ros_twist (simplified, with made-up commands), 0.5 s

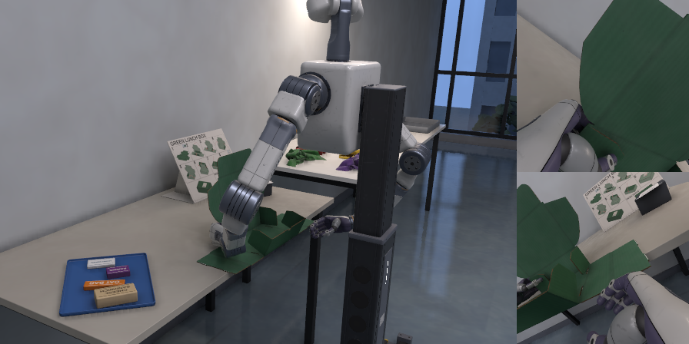R 155 -191 782, 32 90 -31, 94 -33 1, 39, tips 15 20 124, 22 73 126, 4 74 125, -12 74 122, -27 77 109. L 396 63 833, 13 -97 -19, -99 -13 0, 5, tips 16 -27 123, 22 -48 125, 5 -46 125, -12 -48 119, -29 -89 109. Base. Camera -541 1512 1509, 48 -84 -26, -86 -50 3

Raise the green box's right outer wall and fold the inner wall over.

right_twist: {linear: {x: 0.092, y: 0.002, z: -0.080}, angular: {x: 0.00, y: 0.00, z: 0.00}}
right_gripper: {position: 0.039}
right_thumb: {thumb_x: 0.000, thumb_y: 0.000, thumb_z: 0.000}
right_index: {index_x: 0.000, index_y: 0.000, index_z: 0.000}
right_middle: {middle_x: 0.000, middle_y: 0.000, middle_z: 0.000}
right_ring: {ring_x: 0.000, ring_y: 0.000, ring_z: 0.000}
right_little: {little_x: 0.000, little_y: 0.000, little_z: 0.000}
left_twist: {linear: {x: 0.000, y: 0.000, z: 0.000}, angular: {x: 0.00, y: 0.00, z: 0.00}}
left_gripper: {position: 0.000}
left_thumb: {thumb_x: 0.020, thumb_y: -0.004, thumb_z: -0.002}
left_index: {index_x: 0.000, index_y: 0.002, index_z: -0.002}
left_middle: {middle_x: 0.001, middle_y: -0.005, middle_z: 0.002}
left_ring: {ring_x: 0.000, ring_y: 0.000, ring_z: 0.000}
left_little: {little_x: 0.000, little_y: 0.000, little_z: 0.000}
cmd_vel: {linear: {x: 0.000, y: 0.000}, angular: {z: 0.000}}
